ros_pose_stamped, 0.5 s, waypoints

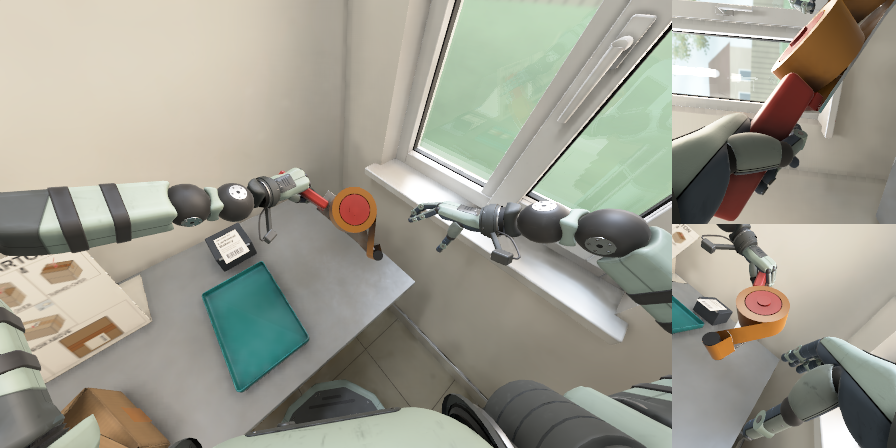R 427 -261 268, 14 40 -91, 78 51 35, 80, tips 13 -7 104, 18 83 106, 4 87 105, -10 86 102. L 581 13 297, 67 -19 -72, -22 88 -43, 0, tips 42 -52 85, 16 -33 98, 4 -22 68, -6 -19 66. Base. Head -7 49. Camera 132 -11 674, 65 -8 -76, -13 -99 0
right_pose: {position: {x: 0.4271, y: -0.2606, z: 0.2677}, orientation: {x: -0.444, y: -0.870, z: -0.215, w: 0.026}}
right_gripper: {position: 0.0799}
right_thumb: {thumb_x: 0.0125, thumb_y: -0.0074, thumb_z: 0.1041}
right_index: {index_x: 0.0176, index_y: 0.0835, index_z: 0.1060}
right_middle: {middle_x: 0.0036, middle_y: 0.0867, middle_z: 0.1049}
right_ring: {ring_x: -0.0104, ring_y: 0.0864, ring_z: 0.1021}
left_pose: {position: {x: 0.5810, y: 0.0134, z: 0.2973}, orientation: {x: -0.182, y: 0.909, z: -0.169, w: 0.334}}
left_gripper: {position: 0.0000}
left_thumb: {thumb_x: 0.0424, thumb_y: -0.0521, thumb_z: 0.0854}
left_index: {index_x: 0.0162, index_y: -0.0335, index_z: 0.0981}
left_middle: {middle_x: 0.0044, middle_y: -0.0218, middle_z: 0.0678}
left_ring: {ring_x: -0.0060, ring_y: -0.0192, ring_z: 0.0660}
base: {forward: 0.0000, left: 0.0000, turn_left: 0.000}
head: {pan: -0.128, tilt: 0.855}

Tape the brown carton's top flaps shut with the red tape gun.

right_pose: {position: {x: 0.4256, y: -0.2681, z: 0.2807}, orientation: {x: -0.371, y: -0.904, z: -0.198, w: -0.080}}
right_gripper: {position: 0.0798}
right_thumb: {thumb_x: 0.0124, thumb_y: -0.0069, thumb_z: 0.1041}
right_index: {index_x: 0.0178, index_y: 0.0864, index_z: 0.1049}
right_middle: {middle_x: 0.0035, middle_y: 0.0873, middle_z: 0.1050}
right_ring: {ring_x: -0.0105, ring_y: 0.0866, ring_z: 0.1022}
left_pose: {position: {x: 0.5806, y: 0.0139, z: 0.3203}, orientation: {x: -0.190, y: 0.909, z: -0.173, w: 0.328}}
left_gripper: {position: 0.0004}
left_thumb: {thumb_x: 0.0409, thumb_y: -0.0621, thumb_z: 0.0777}
left_index: {index_x: 0.0167, index_y: -0.0319, index_z: 0.0973}
left_middle: {middle_x: 0.0047, middle_y: -0.0208, middle_z: 0.0617}
left_ring: {ring_x: -0.0059, ring_y: -0.0193, ring_z: 0.0620}
head: {pan: -0.130, tilt: 0.855}
